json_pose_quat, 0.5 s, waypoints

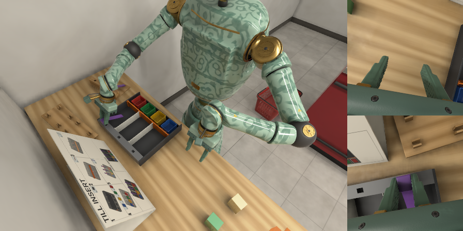R 611 -168 90, 39 2 -92, 8 -100 1, 23. L 433 270 152, 34 2 -94, 8 -100 0, 60. Base. Camera 745 466 857, -42 -44 -79, -74 67 2
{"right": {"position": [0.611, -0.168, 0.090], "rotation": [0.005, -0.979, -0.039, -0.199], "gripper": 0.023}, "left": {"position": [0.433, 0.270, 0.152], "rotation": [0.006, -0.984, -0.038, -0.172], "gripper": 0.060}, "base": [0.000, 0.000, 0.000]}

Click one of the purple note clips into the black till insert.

{"right": {"position": [0.609, -0.170, 0.088], "gripper": 0.000}, "left": {"position": [0.433, 0.270, 0.153], "rotation": [0.010, -0.984, -0.038, -0.174]}}
